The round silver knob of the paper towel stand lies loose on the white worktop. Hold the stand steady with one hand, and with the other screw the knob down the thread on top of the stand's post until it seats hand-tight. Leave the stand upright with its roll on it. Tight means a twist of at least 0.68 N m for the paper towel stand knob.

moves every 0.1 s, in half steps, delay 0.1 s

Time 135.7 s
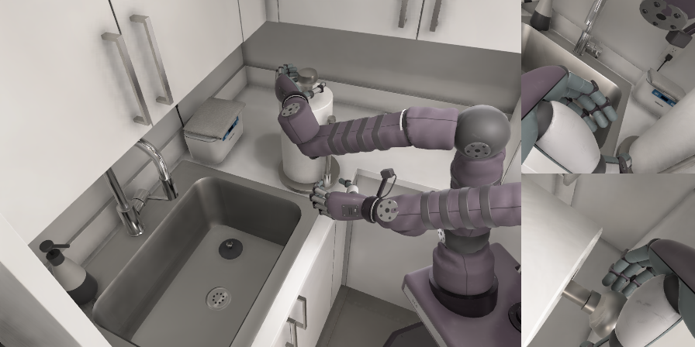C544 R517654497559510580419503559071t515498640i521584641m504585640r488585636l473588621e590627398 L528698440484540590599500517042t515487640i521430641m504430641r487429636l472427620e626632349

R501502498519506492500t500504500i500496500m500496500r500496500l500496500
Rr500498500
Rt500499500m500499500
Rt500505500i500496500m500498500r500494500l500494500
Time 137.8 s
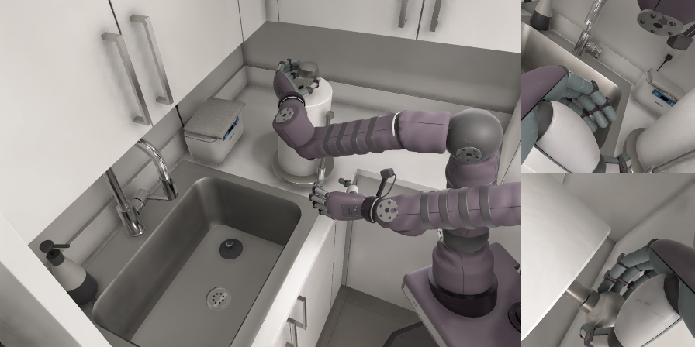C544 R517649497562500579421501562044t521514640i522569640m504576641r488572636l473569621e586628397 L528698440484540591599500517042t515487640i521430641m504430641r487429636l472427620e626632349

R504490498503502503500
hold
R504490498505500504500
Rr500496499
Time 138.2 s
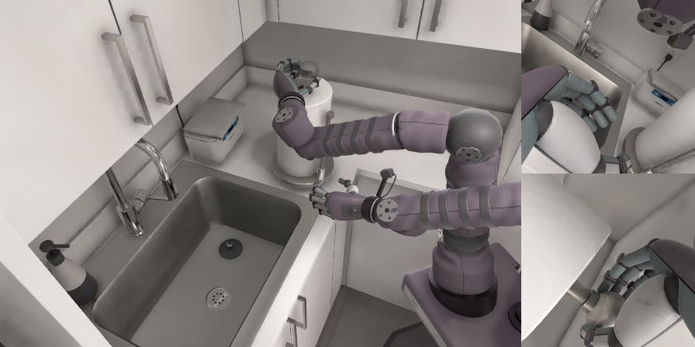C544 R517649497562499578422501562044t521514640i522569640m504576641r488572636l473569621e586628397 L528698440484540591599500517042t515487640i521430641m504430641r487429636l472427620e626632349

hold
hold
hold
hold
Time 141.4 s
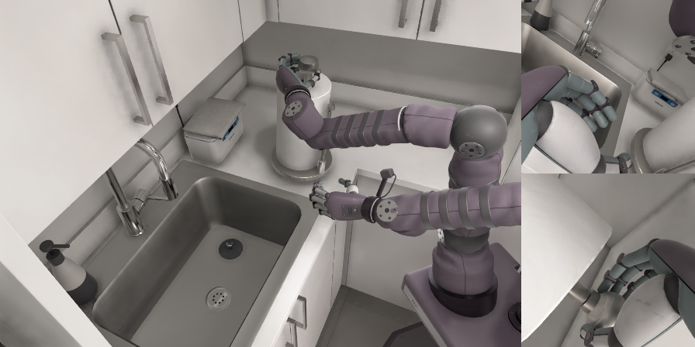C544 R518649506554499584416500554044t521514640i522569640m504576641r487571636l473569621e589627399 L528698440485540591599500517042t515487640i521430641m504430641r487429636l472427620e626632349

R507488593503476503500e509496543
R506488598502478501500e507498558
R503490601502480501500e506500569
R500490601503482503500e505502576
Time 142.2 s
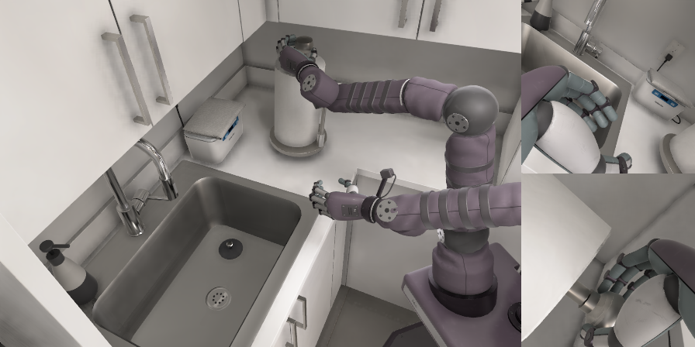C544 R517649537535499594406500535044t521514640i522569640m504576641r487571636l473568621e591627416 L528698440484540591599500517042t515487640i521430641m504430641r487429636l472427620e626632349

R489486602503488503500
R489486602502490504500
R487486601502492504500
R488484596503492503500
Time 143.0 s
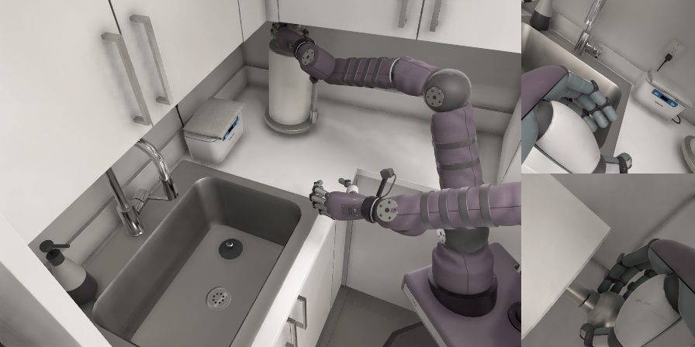C544 R512649569526499597403501526044t522514640i522569640m504576641r487571635l473568621e591635446 L528698440484540590599500517042t515487640i521430641m504430641r487429636l472427620e626632348

R492484548
R494488536e498532550
R497494526
R499502514
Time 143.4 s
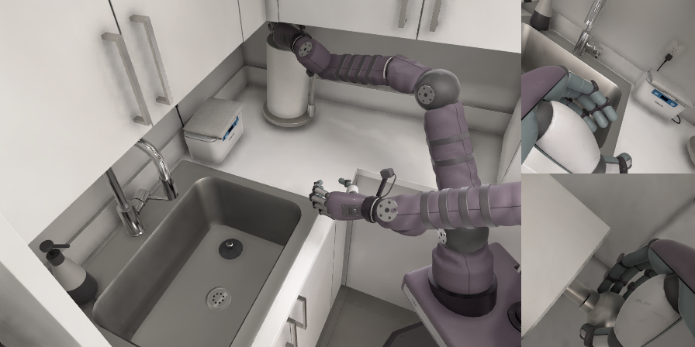C544 R510649578526499597403501526044t522514640i522569640m504576641r487571635l473568621e590640454 L528698440484540590599500517042t515487640i521430641m504430641r487429636l472427620e626632348

R499506507
R490508502502500504500
R482506503
R475506505
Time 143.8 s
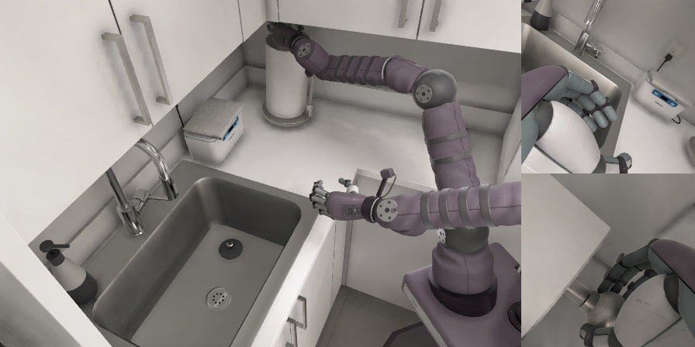C544 R509651580526499597403501526044t521514640i522569640m504576641r487571635l473568621e590643458 L528698440484540590599500517042t515487640i521430641m504430641r487429636l472427620e626632348

R473504504
R479504504
R483506502
hold
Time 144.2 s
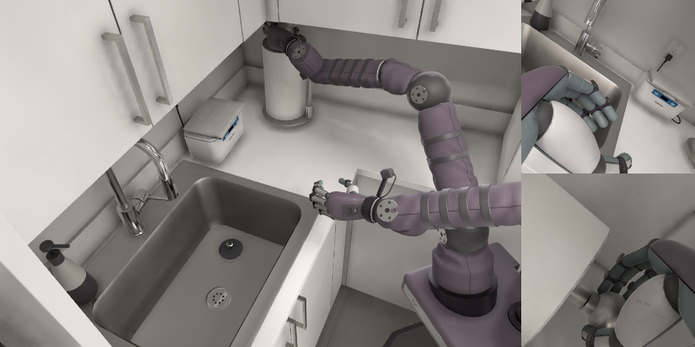C544 R505654581526499597403500526044t519513640i522568640m504576641r487572636l473568621e588646461 L528698440484540590599500517042t515487640i521430641m504430641r487429636l472427620e626632349

hold
Rt502528493
hold
hold
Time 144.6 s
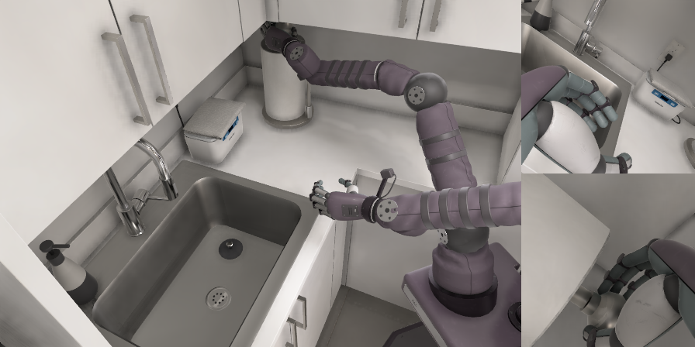C544 R504654582526498597403500526044t518513640i522568640m504576641r487573636l473568621e587647463 L528698440484540590599500517042t515487640i521430641m504430641r487429636l472427620e626632349

R503504497499500502500t501514498i499494498m500493498r500498500
Rt500500501i500499500m500499500r500499500
R502502488t500498500i500502500m500502500r500502500l500502500
R499500476t500496500i500504500m500504500r500504500l500505500
R492500452t499489499i499511500m500509499r500510500l500516500
R484500428t499482500i499522500m500518499r501521499l500524500
R478502404t498484500i498522499m499516498r501515500
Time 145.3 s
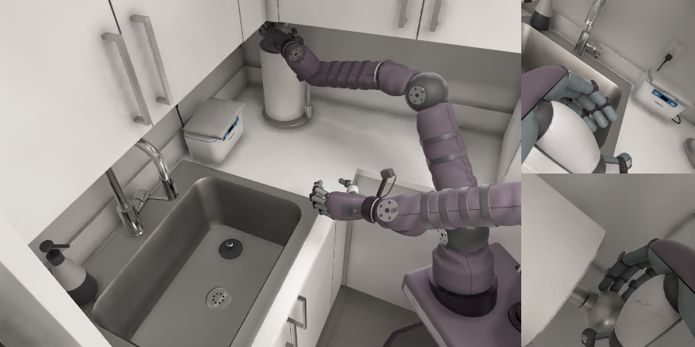C544 R503654579526498597403500526057t518508640i523576640m505583642r487578636l473576621e587646461 L528698440484540590599500517042t515487640i521430641m504430641r487429636l472427620e626632349

R473506390i499510500m500505499r501507500
R472504386t499497500i500499500m500496500
R473502388r500499500
R477500401i500498500m500497500
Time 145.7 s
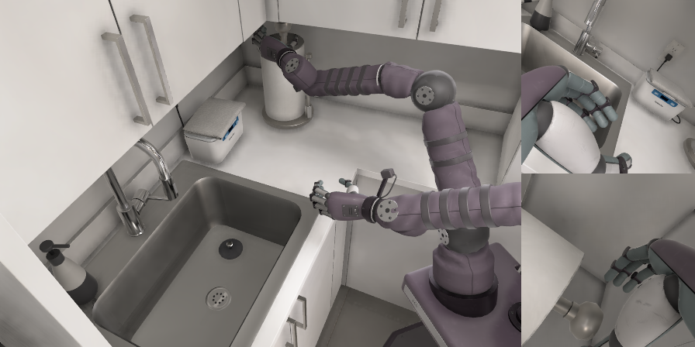C544 R499654564525499597403500525087t516492640i521593640m504595640r488593636l473594621e588640453 L528698440484540591599500517042t515487640i521430641m504430641r487429636l472427620e626632349

R482500418
R489498447
hold
hold
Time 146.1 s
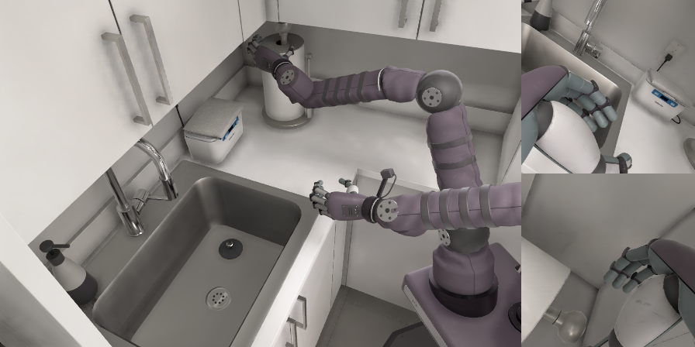C544 R495655550525499597403500525085t515492640i521592640m504592640r488592636l473594621e588637447 L528698440484540591599500517042t515487640i521430641m504430641r487429636l472427620e626632349

hold
R503498497
hold
hold
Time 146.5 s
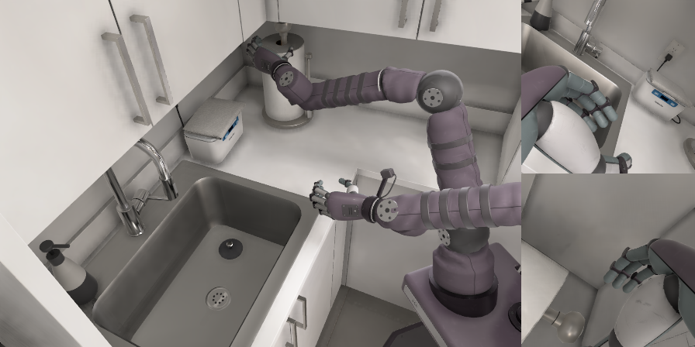C544 R495655549526499597403500526085t515492640i521592640m504592640r488592636l473594621e588636447 L528698440484540591599500517042t515487640i521430641m504430641r487429636l472427620e626632349

hold
hold
hold
hold
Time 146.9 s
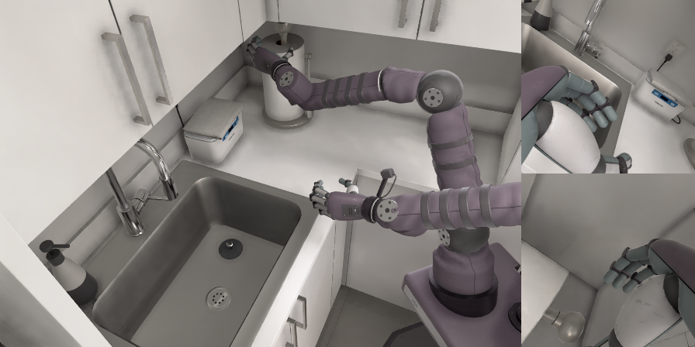C544 R495655549526499597403500526085t515492640i521592640m504592640r488592636l473594621e588636446 L528698440484540591599500517042t515487640i521430641m504430641r487429636l472427620e626632349

hold
hold
hold
hold
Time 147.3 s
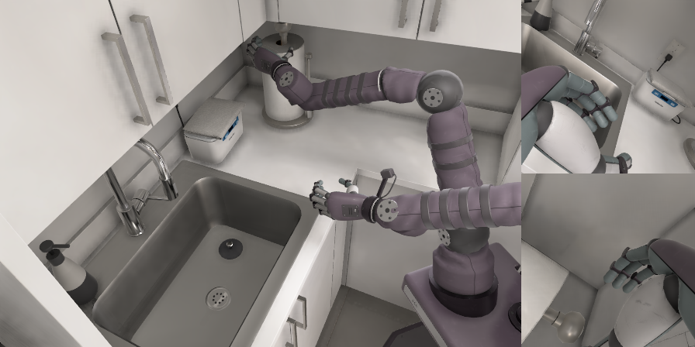C544 R495655549526499597403500526085t515492640i521592640m504592640r488592636l473594621e588636446 L528698440484540591599500517042t515487640i521430641m504430641r487429636l472427620e626632349

done
